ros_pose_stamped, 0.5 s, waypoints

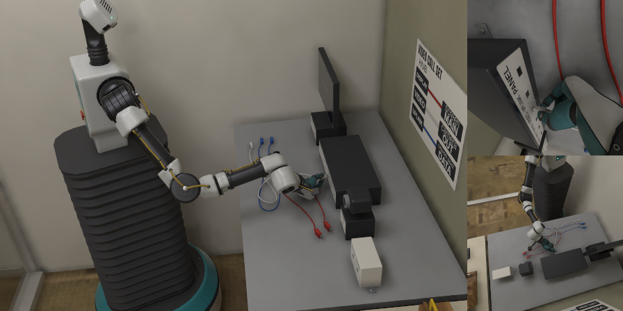R 612 -417 41, 88 47 -3, -2 -3 -100, 0, tips 15 38 124, 16 56 126, 6 43 66, -9 40 59, -21 39 54. Base. Camera -130 -1701 1192, 26 78 -57, 92 -38 -10
pose: {position: {x: 0.6119, y: -0.4173, z: 0.0405}, orientation: {x: -0.618, y: 0.363, z: -0.364, w: 0.595}}
gripper: {position: 0.0000}
thumb: {thumb_x: 0.0146, thumb_y: 0.0382, thumb_z: 0.1241}
index: {index_x: 0.0164, index_y: 0.0556, index_z: 0.1263}
middle: {middle_x: 0.0062, middle_y: 0.0433, middle_z: 0.0657}
ring: {ring_x: -0.0095, ring_y: 0.0401, ring_z: 0.0587}
little: {little_x: -0.0211, little_y: 0.0395, little_z: 0.0540}
base: {forward: 0.0000, left: 0.0000, turn_left: 0.000}

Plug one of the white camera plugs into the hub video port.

pose: {position: {x: 0.6127, y: -0.4169, z: 0.0424}, orientation: {x: -0.618, y: 0.362, z: -0.365, w: 0.595}}
thumb: {thumb_x: 0.0183, thumb_y: 0.0653, thumb_z: 0.1113}
index: {index_x: 0.0218, index_y: 0.0252, index_z: 0.1108}
middle: {middle_x: 0.0062, middle_y: 0.0444, middle_z: 0.0632}
ring: {ring_x: -0.0104, ring_y: 0.0418, ring_z: 0.0558}
little: {little_x: -0.0213, little_y: 0.0413, little_z: 0.0509}
